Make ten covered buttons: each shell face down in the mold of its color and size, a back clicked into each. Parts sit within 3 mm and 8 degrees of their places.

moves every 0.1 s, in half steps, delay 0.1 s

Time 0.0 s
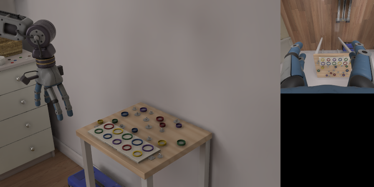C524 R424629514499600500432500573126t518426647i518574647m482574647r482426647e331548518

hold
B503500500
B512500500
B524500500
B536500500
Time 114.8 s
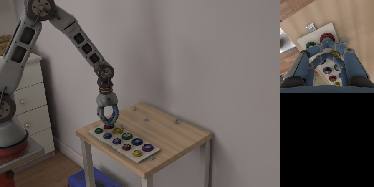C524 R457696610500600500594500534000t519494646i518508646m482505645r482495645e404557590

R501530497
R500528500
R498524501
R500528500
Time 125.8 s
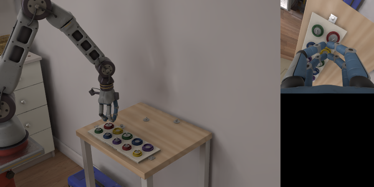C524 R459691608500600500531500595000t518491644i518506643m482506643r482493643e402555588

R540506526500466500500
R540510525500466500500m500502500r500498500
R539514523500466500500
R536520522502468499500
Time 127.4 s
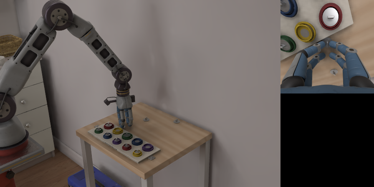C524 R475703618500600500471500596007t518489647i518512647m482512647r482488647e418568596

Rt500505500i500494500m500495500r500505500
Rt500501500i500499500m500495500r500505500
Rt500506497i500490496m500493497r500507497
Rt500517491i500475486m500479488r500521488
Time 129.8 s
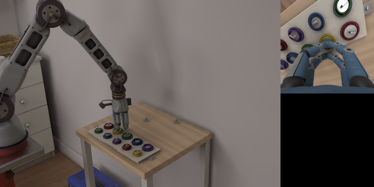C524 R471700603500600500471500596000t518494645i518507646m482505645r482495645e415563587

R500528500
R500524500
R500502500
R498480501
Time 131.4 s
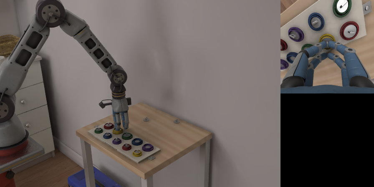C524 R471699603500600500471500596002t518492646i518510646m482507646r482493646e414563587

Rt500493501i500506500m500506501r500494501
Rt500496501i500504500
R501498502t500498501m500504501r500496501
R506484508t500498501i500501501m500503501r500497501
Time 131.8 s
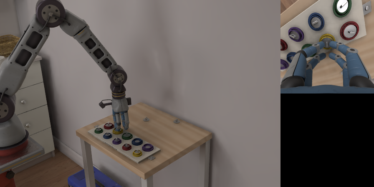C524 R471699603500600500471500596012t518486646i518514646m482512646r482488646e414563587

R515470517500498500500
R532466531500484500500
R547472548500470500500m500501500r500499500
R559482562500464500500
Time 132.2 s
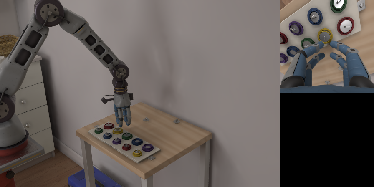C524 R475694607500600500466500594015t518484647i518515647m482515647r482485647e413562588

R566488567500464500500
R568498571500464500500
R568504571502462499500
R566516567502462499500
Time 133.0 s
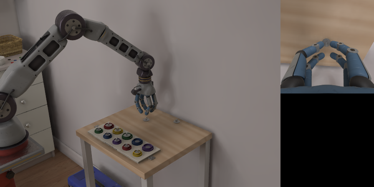C524 R501696634499600500422500562015t518484647i518515647m482515647r482484647e429581603

R504508503
hold
hold
R500518500t500504500i500496500m500496500r500504500
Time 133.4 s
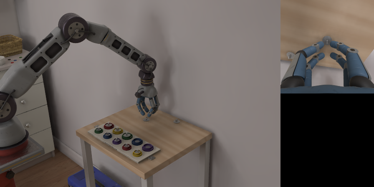C524 R502699635500600500416500555015t518484647i518515647m482515647r482484647e431583604

R500534500t500506500i500494500m500495500r500505500
R500528500i500494500m500495500r500505500
Rt500506500i500494500m500494500r500505500
Rt500506500i500494500m500494500r500505500
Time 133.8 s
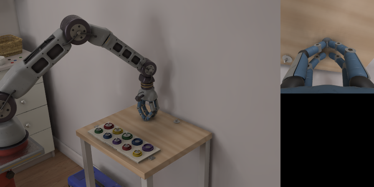C524 R503703636500600500416500555004t518490647i518510647m482511647r482489647e432585605

Rt500503500i500497500m500494500r500506500
Rt500506497i500491496m500493497r500507497
Rt500516491i500475486m500479488r500521488
Rt501526484i500463474m500467476r500533476
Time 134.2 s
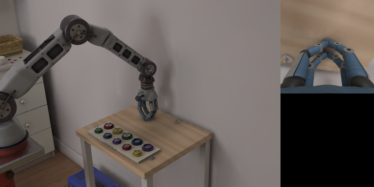C524 R503703635500600500416500555000t518492647i518508647m482506647r482494647e432585605

R499498498t501528482i500460471m500464473r500536473
R498482492
R496466484
R493458463t500527483
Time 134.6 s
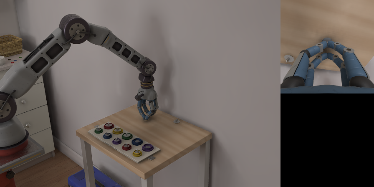C524 R502701634500600500417500555000t519494646i518507647m482504645r482495645e432584604

R490460440
R486466420
R483474410
R482482404
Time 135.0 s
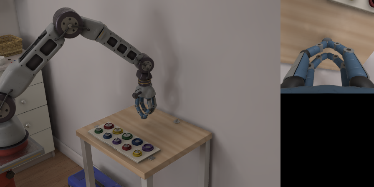C524 R500693620500600501417500555000t519494646i518507647m482504645r482495645e427576597

R481488402
R481496402
R482502404
R482508408
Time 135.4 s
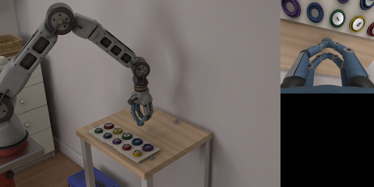C524 R495691599500600501416499555000t519494646i518507647m482504645r482495645e423569585

R483512414
R489522434
R492526457
R494518480497498499500
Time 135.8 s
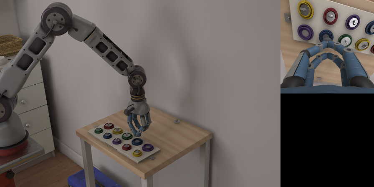C524 R492694583500600501416499555000t519494646i518507647m482504645r482495645e423568577

hold
R501500502
hold
hold
hold
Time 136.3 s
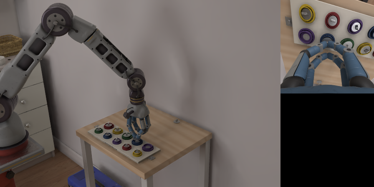C524 R492696581500600500416500554000t519494646i518507647m482504645r482495645e423568576

R501512502i501460471
R501526502
R500530500
R500526500
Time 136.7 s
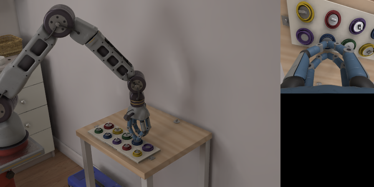C524 R492699581500600500416500554000t519494646i518507647m482504645r482495645e425570576

R500526500t499527483i501461471
R500528500
hold
R497522499
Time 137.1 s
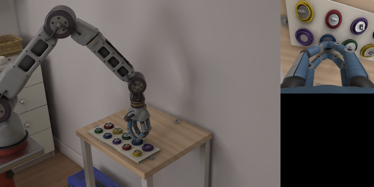C524 R492700581500600499416500554000t518495645i518508646m482504645r482495645e426571576

R497500499
R497480499
R500476500
R500486500
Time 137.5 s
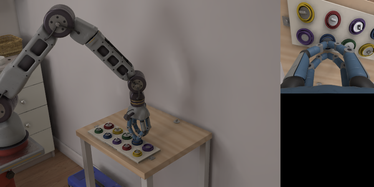C524 R492697581500600499416500554000t518494646i518507646m482504645r482495645e425570576

hold
hold
R500502500t501526484i500462474m500466475r500534476
R501510502t501513493i500480490m500482490r500518490
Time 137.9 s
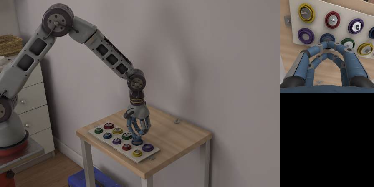C524 R492697581500600500416500554000t518494646i518507646m482504645r482495645e424569576

R499516503t499500500i500499500m500499500r500501500
R499512503t499499500i500501500m500501500r500499500
hold
Rt500500499i500500499m500500499r500500499
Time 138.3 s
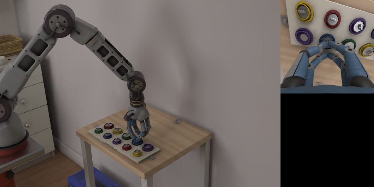C524 R492699582500600500416500554002t517492646i518510647m482507646r482493646e425570576

Rt500499499i500500499m500500499r500500499
Rt500495500i500504500m500505500r500496500
Rt501493501i500506500m500506501r500494501
Rm500506501r500494501
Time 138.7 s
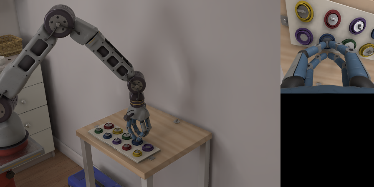C524 R492699582500600500416500554007t517489646i518512646m482509646r482491645e425570576

Rt501498500i500502500
Rm500503500
R503498501t500498500i500501501r500498500
R508484507m500502500
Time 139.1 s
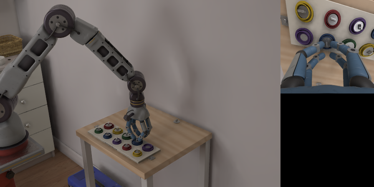C524 R492699582500600500416500554013t518486646i518515646m482514646r482486646e425570576

R518472518500502500500
R536468535500508500500
R551474551500512500500
R561482563500514500500
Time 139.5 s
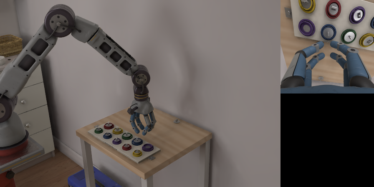C524 R498693587500600500418500558016t518484646i518516647m482515646r482485646e425570578

R569486568500514500500
R572494571502514499500
R571498569502514499500
R571504569500516500500
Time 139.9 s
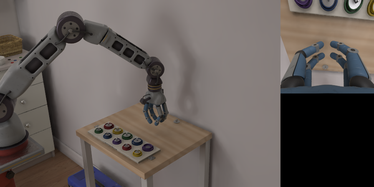C524 R513691602500600500425500566016t518484646i518516647m482516646r482485646e432578585

R571510569500516500500
R568518567502514499500
R560524559502514499500
R544530543502514499500
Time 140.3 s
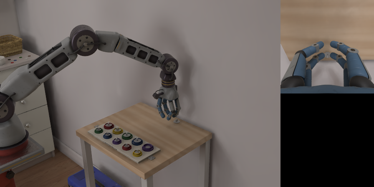C524 R528694617500600500433500574016t518484646i518516647m482516646r482485646e442594593

R527530527500512500500
R513516512500508500500
R504506503
R499500498501500497500
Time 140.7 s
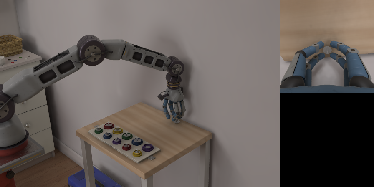C524 R533698622499600500439500579016t518484646i518516647m482516646r482485646e447605597

hold
hold
R500520500t500502500i500497500m500498500r500501500
R500534500t500505500i500494500m500495500r500504500
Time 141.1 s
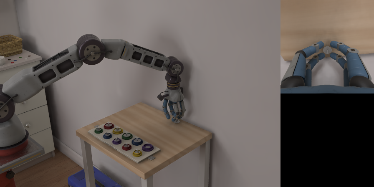C524 R533699622500600500439500579016t518484646i518516647m482516646r482485646e447604597

R500528500
Rt500505500i500494499m500495500r500504500
Rt500504500i500494499m500495500r500505500
Rt500504500i500494500m500495500
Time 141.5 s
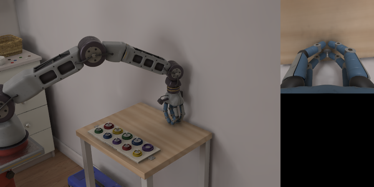C524 R533703622500600500439500579003t518490646i518509647m482510647r482489646e448607597

Rt500504500m500495500r500505500
Rt500500499i500499499m500498499r500502499
Rt500507496i500490494m500488494r500512494
R499498498t500503498i500496497m500495497r500505497
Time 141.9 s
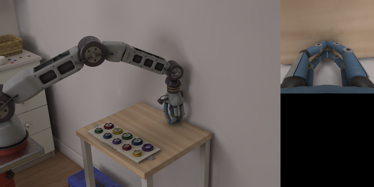C524 R533703622500600500439500579000t518492646i518506647m482508647r482491647e448607597

R496484493t500505498i500493497m500492496r500508496
R491468482t500502499i500497499m500496498r500504498
R479460464500498500500
R467462445
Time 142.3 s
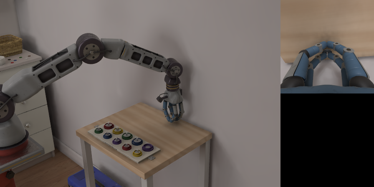C524 R531699619500600500438500579000t518493646i518505646m482508646r482491646e447603596

R456466428500496500500m500495498
R451474417
R449482414498496501500
R446488413499496503500
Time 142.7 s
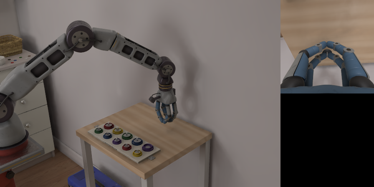C524 R522692602501600500437500577000t518492646i518505646m482508646r482491646e440588588

R446492413501496502500
R448494412500496500500
R448500412498496501500
R449504414498496501500
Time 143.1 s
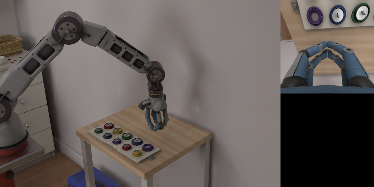C524 R510691583500600501434500575000t518492646i518505646m482508646r482491646e432577578

R451510417500496500500
R454514423500496500500
R466520441498496501500
R478522462498496501500
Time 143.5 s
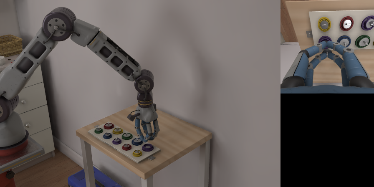C524 R500693566500600501432500573000t518492646i518505646m482508646r482491646e427571569

R488516481
hold
R500500500
hold
hold
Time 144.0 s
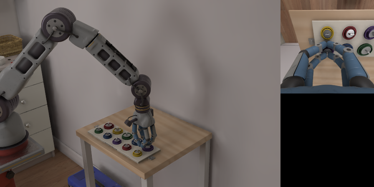C524 R498696562500600500431500572000t518492646i518505646m482508646r482491646e426571566

R499514503
R499526503
R499530503
R500528500
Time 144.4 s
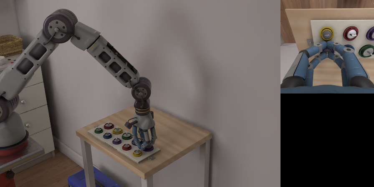C524 R497699563500600500431500572000t518492646i518505646m482508646r482491646e428572566

R500526500
R500528500
R498528501
R498522501r500504500
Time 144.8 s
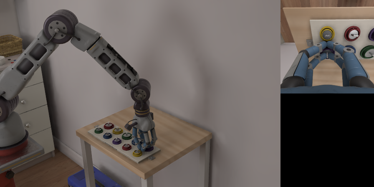C524 R498700563501600501431500572000t518492646i518505646m482508645r482492644e428573566

R498498501
R498478501
R500476500
hold
